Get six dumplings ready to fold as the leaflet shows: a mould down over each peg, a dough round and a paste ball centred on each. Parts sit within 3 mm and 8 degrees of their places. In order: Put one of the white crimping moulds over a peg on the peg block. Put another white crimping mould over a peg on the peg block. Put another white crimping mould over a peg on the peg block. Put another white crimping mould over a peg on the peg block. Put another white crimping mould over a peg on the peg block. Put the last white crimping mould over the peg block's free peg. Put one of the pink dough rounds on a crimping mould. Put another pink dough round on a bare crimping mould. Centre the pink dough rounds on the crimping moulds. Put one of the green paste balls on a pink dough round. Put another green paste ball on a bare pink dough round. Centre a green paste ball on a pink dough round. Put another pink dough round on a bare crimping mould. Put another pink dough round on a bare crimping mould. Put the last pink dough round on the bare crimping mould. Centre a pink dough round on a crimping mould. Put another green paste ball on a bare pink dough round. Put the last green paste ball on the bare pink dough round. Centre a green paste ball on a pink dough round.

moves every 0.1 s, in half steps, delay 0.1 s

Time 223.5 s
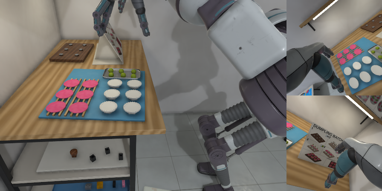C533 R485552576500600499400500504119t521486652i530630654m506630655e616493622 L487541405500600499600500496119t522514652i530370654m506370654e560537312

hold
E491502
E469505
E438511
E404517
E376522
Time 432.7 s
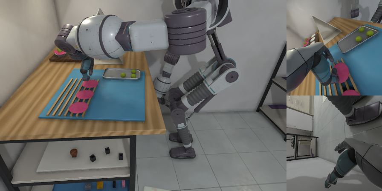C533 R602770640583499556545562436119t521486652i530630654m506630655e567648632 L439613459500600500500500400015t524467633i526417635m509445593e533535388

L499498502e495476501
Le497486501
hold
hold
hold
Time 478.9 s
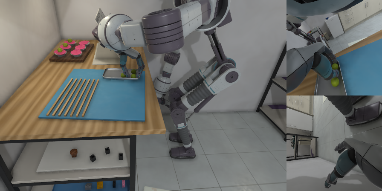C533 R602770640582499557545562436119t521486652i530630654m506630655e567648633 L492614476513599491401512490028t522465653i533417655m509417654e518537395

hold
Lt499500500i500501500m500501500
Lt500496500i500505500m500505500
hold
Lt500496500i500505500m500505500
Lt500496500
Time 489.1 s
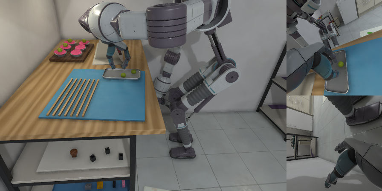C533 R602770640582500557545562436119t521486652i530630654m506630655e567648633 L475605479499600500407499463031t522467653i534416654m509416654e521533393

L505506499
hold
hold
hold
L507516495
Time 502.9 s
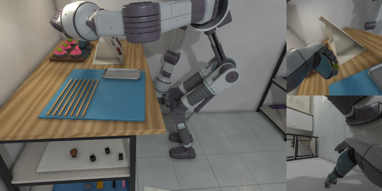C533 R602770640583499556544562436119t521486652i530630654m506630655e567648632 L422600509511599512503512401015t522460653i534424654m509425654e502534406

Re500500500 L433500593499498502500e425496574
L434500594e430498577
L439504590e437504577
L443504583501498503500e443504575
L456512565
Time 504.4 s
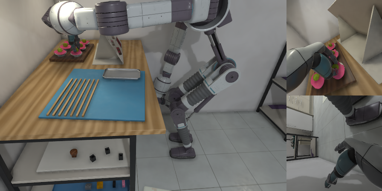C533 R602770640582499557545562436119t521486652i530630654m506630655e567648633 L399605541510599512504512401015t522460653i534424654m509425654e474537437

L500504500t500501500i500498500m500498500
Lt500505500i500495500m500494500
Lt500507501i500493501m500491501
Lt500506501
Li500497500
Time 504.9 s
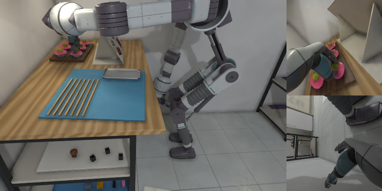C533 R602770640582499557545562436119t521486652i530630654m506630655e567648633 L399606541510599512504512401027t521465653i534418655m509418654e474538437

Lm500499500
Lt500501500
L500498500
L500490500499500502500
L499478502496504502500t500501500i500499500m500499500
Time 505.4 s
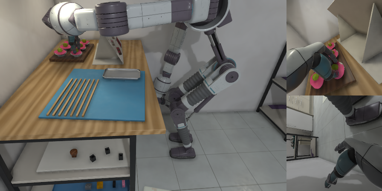C533 R602770640582499557545562436119t521486652i530630654m506630655e567648633 L399606541510599512504512401030t521467653i534416655m509416655e474538437

L495460513496506502500t500505500i500495500m500495500e492472514
L489450531495508504500t500508500i500492500m500492500e483466529
L477450556495508504500t500510500i500490500m500490500e467468557
Re503500506 L466462580495508504500t500510500i500490500m500490500e459476580
L461472595494508506500e456482597
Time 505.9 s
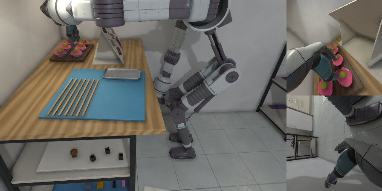C533 R602770640582500557544562436119t521486652i530630654m506630655e567648633 L395595549507599508498509400049t521477653i534407655m509407655e470532443

L460480597494510506500e457488607
Re500500500 L460490594494508506500e463494613
L461494593494508506500e471496610
L466496580494508506500e480496599
L474500561494508506500e484498583
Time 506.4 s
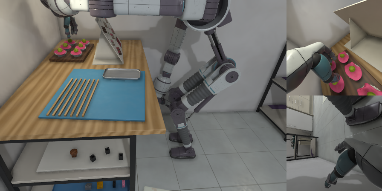C533 R602770640583499556544562436119t521486652i530630654m506630655e567648632 L384591574503600503489503401059t521482653i534402655m509402655e460529471

L484502539497506505500e492496553
Re498500499 L492498523497504505500e495498532
L495498509498502503500e499498513
hold
hold
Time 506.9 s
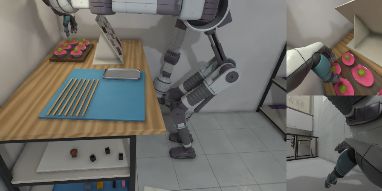C533 R602770640582499557545562436119t521486652i530630654m506630655e567648633 L380591582500600500485500401059t521482653i534402655m509402655e457529485

hold
L511504488t500496500i500502500m500502500
L525508477t500492500i500505500m500506500
L542510464500502500500t500489500i500509500m500509500
L554514455t500490500i500510500m500510500
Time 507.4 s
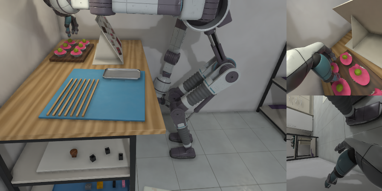C533 R602770640582499557545562436119t521486652i530630654m506630655e567648633 L384592579500600500485500401050t521476653i534405655m509406655e458529481

L559522449t500496500i500505500m500505500e520500412
L562530448t500497500i500505500m500505500e524500414
L545540461i500501500m500502500e519510439
L526548478t500498499i500502499m500502499e508524470
Re502500504 L510544494t500499500i500502500m500501500e503522490
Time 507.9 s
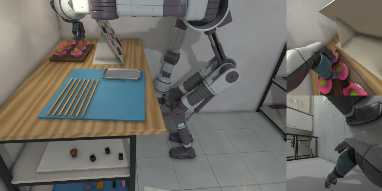C533 R602770640582499557545562436119t521486652i530630654m506630655e567648632 L398600567499600500484500401034t521469653i534414655m509415655e463529460

L503530499t500498500m500502500e501514498
L500516500t500500501i500499500m500501500e498510503
Re501500498 L501512498t500499500i500502500m500502500e499508502
L500504500t500497499e499504502
Lt500499499i499500500e499500502
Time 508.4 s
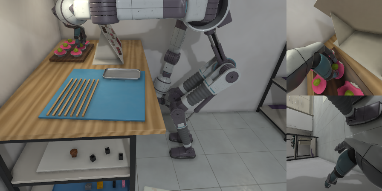C533 R602770640582499557545562436119t521486652i530630654m506630655e568648633 L399606567500600500484500401031t521467654i534415654m509417654e463533459

L500504500t500499500i499500500
Li500502500m500502500
L500500500t500497500i500504500m500505500
Lt500496500i500504500m500505500
Lt500496500i500505500m500504500
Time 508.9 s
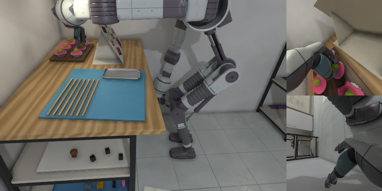C533 R602770640582499557545562436119t521486652i530630654m506630655e567648633 L399606567500600500484500401023t521464653i533419654m509421655e463533459

Lt500499500i500501500m500501500
Lt500498500i500501500m500502500
Li500502500m500501500
L498496499i500502500
L499494497t500498499m500502499
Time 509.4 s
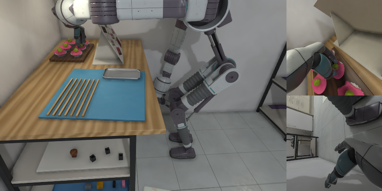C533 R602770640582499557545562436119t521486652i530630654m506630655e567648633 L399606567500600500484500401017t522461653i533423655m509424655e463533459

L499494497i500501499
Li500501500
hold
hold
L498502499
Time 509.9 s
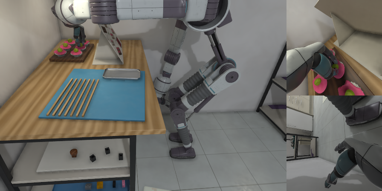C533 R602770640582499557545562436119t521486652i530630654m506630655e567648633 L399605566500600500484500401015t522460652i533424655m509425654e463533459

L498506496
L499508497
L499506497t500499500
L500504500t500501500i500499499m500498500
Lt500505501i500495500m500494501
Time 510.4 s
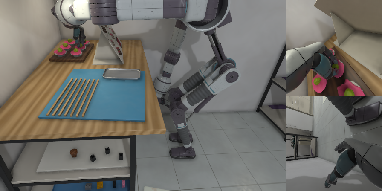C533 R602770640582499557545562436119t521486652i530630654m506630655e567648633 L398607566500600500484500401015t522460652i533424655m509425654e463534459

Lt500508501i500493500m500492501
Lm500493500
Li500497500
hold
hold
L500498500
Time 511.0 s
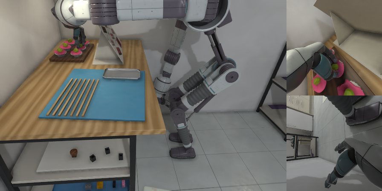C533 R602770640582499557545562436119t521486652i530630654m506630655e567648633 L398607566500600500484500401030t522467653i533417654m509416654e463534459

L500488500
L499476502t500501500i500499500m500499500e499486502
L496460511t500505500i500495500m500495500e497474510
L490448526t500508500i500492500m500492500e493470524
L478448554t500511500i500490500m500490500e485474554
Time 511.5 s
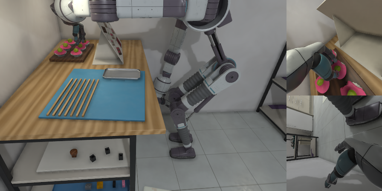C533 R602770640582499557545562436119t521486652i530630654m506630655e567648633 L398600567500600500484500401037t522470653i533413654m509413654e463531459

Re499500502 L466458580t500510500i500490500m500490500e476486586
L460472597t500507500e477494604
L458482601e481498614
Re502500501 L459486599e484502620
L461494593e492506622
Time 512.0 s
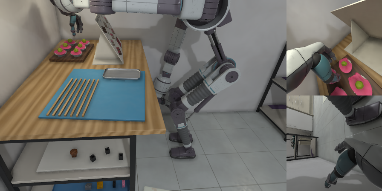C533 R602770640583500556544562436119t521486652i530630654m506630655e567648632 L388591590501600500484500401059t521482653i533402654m509402654e457528482

Re504502505 L468498581501500503500
L475498564
L482504540
L489500524
hold
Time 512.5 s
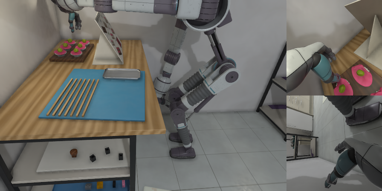C533 R602770640582500557544562436119t521486652i530630654m506630655e567648633 L380591607500600500483500401060t521482653i533402654m509401654e456530509

L499500502
L500500500500500500500
hold
hold
L506502485t500496500i500502500m500501500
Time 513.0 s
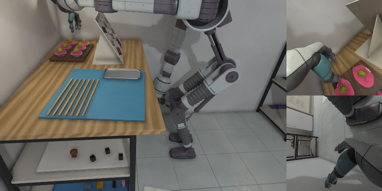C533 R602770640582499557545562436119t521486652i530630654m506630655e567648633 L380591607500600500483500401060t521482653i533402654m509401654e457531511

L512504468t500492500i500505500m500505500
L519504446t500489500i500508500m500508500e496492422
L527506433t500490500i500510500m500510500e500488403
L531508421t500496500i500506500m500510500e504494394
L535510414t500497500i500505500m500505500e511494389
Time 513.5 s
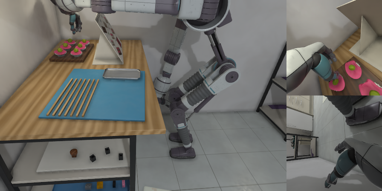C533 R602770640582499557545562436119t521486652i530630654m506630655e567648632 L385593595500600500484500401038t522470653i533412655m509411654e456529495

Re499500502 L536512413t500501500i501500500m500499500
L536512413t500497499i500501500m500499500
L536516413t500499500i500501500m500501500
L533518418t500498500m500501500e526504411
Re500500500 L523534440t500498500m500501500e518508441
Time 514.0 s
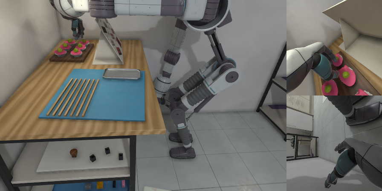C533 R602770640582499557545562436119t521486652i530630654m506630655e567648632 L395596572499600500484500401033t522468653i534415654m509414654e461529467

L513544466t500499500i500501500m500501500
L505546487t500499500
L499528497t500498500i500501500
L500518500t500499500i500502500m500502500
L500510500t500498500i500501500m500501500
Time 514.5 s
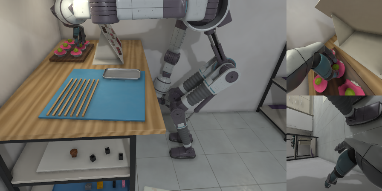C533 R602770640582499557545562436119t521486652i530630654m506630655e567648633 L398605566500600500483500401030t522466653i534416654m509415654e463533458

Li500501500m500501500
Lt499501500
Lt499499500i500501500m500501500
L500502500t500496500i500505500m500504500
Lm500504500
Li500505500m500504500
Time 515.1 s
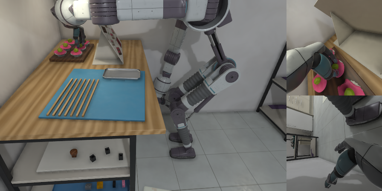C533 R602770640582499557545562436119t521486652i530630654m506630655e567648632 L398606566500600500483500401023t522463653i534420655m509419654e463534459

Li500501500m500501500
Lt500498500i500501500m500501500
Lt500499500i500501500m500502500
Lt500498500i500502500m500501500
L500498500m500501500
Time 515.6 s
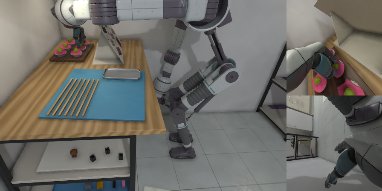C533 R602770640582499557545562436119t521486652i530630654m506630655e567648632 L398606566500600500483500401018t522461653i534423655m509422654e463534459

L502496501t500497500i500502500m500501500
L501494503
L501494503m500501500
Li500502499m500501500
hold
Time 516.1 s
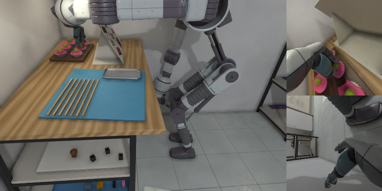C533 R602770640582499557545562436119t521486652i530630654m506630655e567648632 L398605566500600500483500401014t522459654i534424655m509423654e463533459

Li500502500
hold
L498504499
L498506499m500501500
L500508500
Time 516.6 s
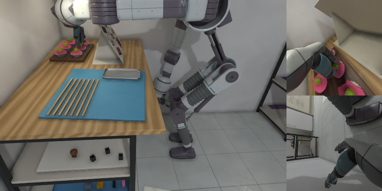C533 R602770640582499557545562436119t521486652i530630654m506630655e567648632 L398606566500600500483500401014t522459654i534426655m509424654e463533459

L500506500
Lt500501500i500498500m500499500
Lt500506500i500494500m500495500
Lt500508500i500491500m500492500
Lt500507500
